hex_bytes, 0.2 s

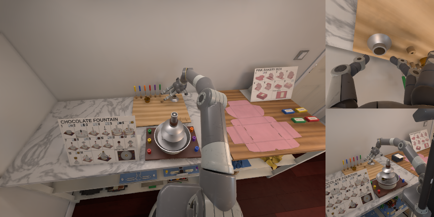R 115 694 882, -23 90 36, -88 -4 -47, 57, tips 0 -41 176, 30 125 157, 0 39 178, -30 124 157. Base. Camera 782, 0 71 70, 100 0 0

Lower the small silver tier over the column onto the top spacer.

81080A8338008008009E3800800800800800800800800800800800800800800800
